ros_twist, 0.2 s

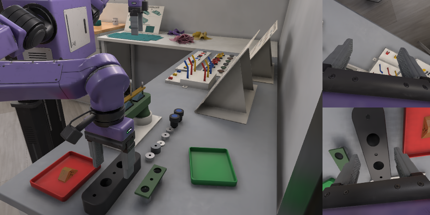R 402 -516 911, 0 0 -100, -95 32 0, 72. L 345 98 1114, 0 0 -100, 0 100 0, 94. Base. Camera 546 -909 1269, -8 89 -46, 99 10 2

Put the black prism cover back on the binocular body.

right_twist: {linear: {x: 0.000, y: 0.002, z: -0.020}, angular: {x: 0.00, y: 0.00, z: 0.00}}
right_gripper: {position: 0.072}
left_twist: {linear: {x: 0.000, y: 0.000, z: 0.000}, angular: {x: 0.00, y: 0.00, z: 0.00}}
left_gripper: {position: 0.094}
cmd_vel: {linear: {x: 0.000, y: 0.000}, angular: {z: 0.00}}
